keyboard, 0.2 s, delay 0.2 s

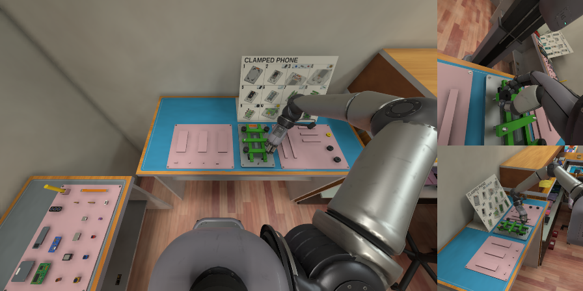R 228 545 312, 0 100 1, -64 1 -77, 19, tips 12 24 104, 20 55 105, 6 56 105, -9 34 51. Base. Head 0 59. Camera 603, 0 86 51, 100 0 0

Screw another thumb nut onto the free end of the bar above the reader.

> e24 x16 thumb 1 3 0 index -1 -2 0 middle 0 -2 0 ring 0 1 -1
